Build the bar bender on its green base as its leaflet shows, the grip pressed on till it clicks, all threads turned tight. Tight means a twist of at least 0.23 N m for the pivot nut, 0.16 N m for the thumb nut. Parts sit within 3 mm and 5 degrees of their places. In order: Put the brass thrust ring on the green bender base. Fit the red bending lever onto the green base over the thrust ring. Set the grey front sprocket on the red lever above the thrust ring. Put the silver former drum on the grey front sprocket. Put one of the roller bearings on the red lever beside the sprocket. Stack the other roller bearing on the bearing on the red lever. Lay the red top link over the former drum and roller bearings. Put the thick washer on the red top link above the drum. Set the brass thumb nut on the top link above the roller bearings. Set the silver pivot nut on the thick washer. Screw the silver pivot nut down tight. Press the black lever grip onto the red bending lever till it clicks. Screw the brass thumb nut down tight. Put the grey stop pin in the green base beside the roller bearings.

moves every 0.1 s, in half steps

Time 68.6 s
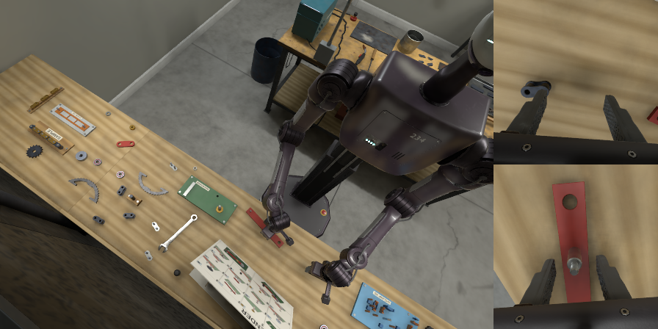C564 R561789301500600500428500431047e571704383 L604769255500600500410500543066e671705315

hold
hold
hold
hold
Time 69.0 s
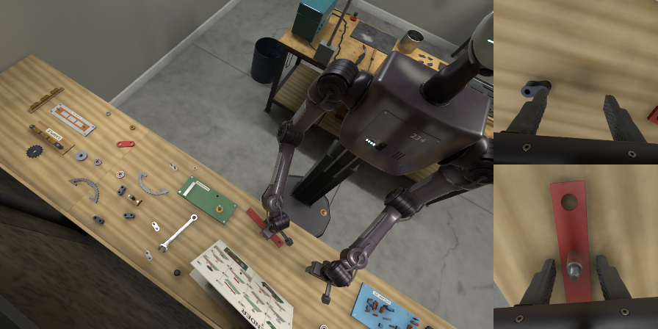C564 R561791301500600500428500431047e571704383 L605769255500600500410500543066e671705315

hold
hold
hold
hold
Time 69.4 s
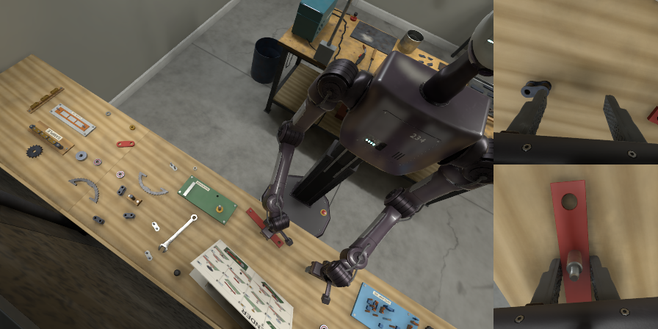C564 R561791301500600500428500431031e571704383 L604769255500600500410500543066e671705315

hold
hold
R502460501
R499420502
R487394505500498500500
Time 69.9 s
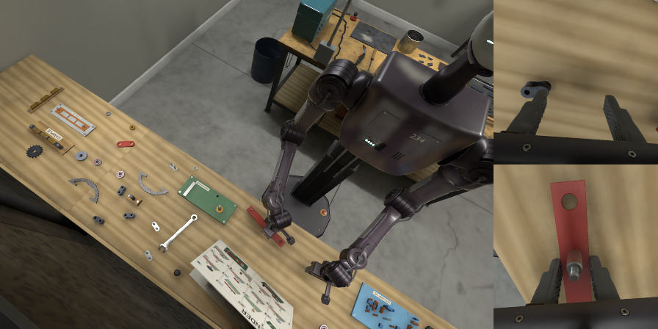C564 R560780301500600500428500431031e574705385 L604769255500600500410500543066e671705315

R468386516500496500500
R434412531500494500500
R403450545502492501500
R388478553502490501500
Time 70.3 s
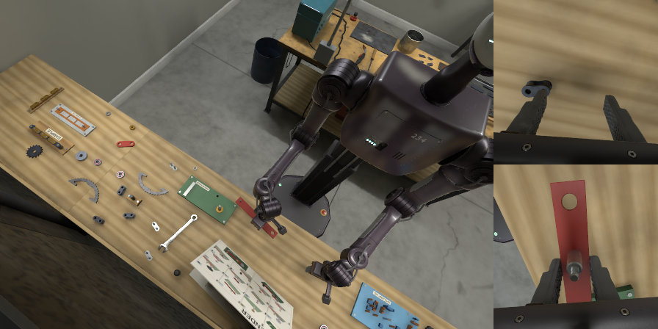C564 R545765308501600500432500427031e586706382 L605769255500600500410500543066e671705315

R384490553501490503500
R383496555501490503500
R383494555501490503500
R387494555499490502500
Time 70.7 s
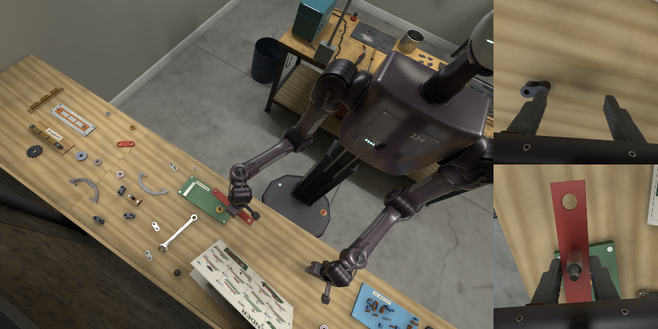C564 R519765320501600500438500422031e579705378 L604769255500600500410500543066e671705315

R388494553499490502500
R387492550501490503500
R393492548501490503500
R411494542501492503500
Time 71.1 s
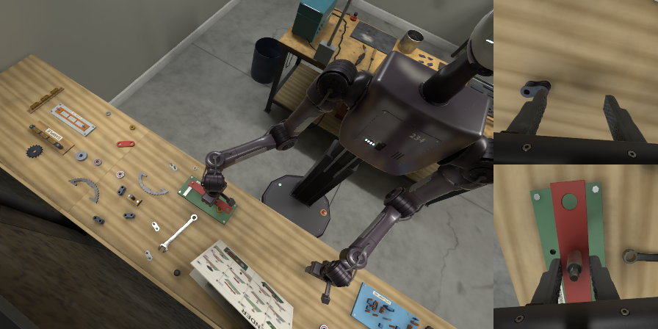C564 R494765331501600499444500417031e562702378 L604769255500600500410500543066e671705315

R436494531501494503500
R470492517
R495492506
hold
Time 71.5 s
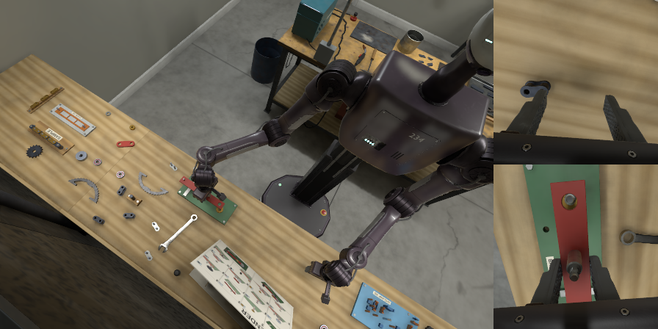C564 R488765334500600499446500416031e555699380 L604769255500600500410500543066e672705315

hold
hold
hold
R502514501502498501500
